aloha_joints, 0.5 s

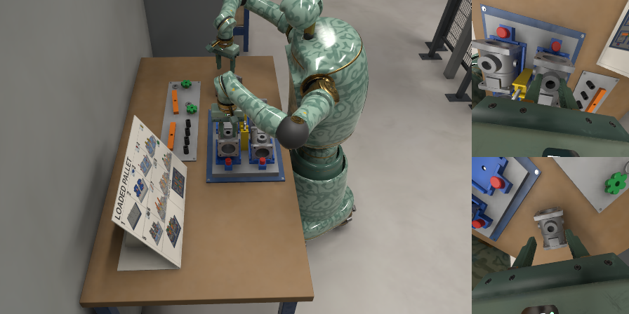R joints 121 39 -93 120 -110 111 -9, 430 -134 140, 0 -1 -100, 81 -59 0, 58. L joints 139 63 -113 124 142 -108 1, 429 281 142, 0 0 -100, 100 -1 0, 32. Torso joints 212. Base. Camera 439 1333 1104, -3 -70 -72, -100 3 0
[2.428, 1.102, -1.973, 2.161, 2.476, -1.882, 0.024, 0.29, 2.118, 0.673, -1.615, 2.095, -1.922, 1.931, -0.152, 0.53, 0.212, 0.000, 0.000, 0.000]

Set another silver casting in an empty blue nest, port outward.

[2.412, 1.104, -1.970, 2.167, 2.459, -1.866, 0.023, 0.00, 2.090, 0.678, -1.626, 2.108, -1.943, 1.908, -0.126, 0.53, 0.213, 0.000, 0.000, 0.000]
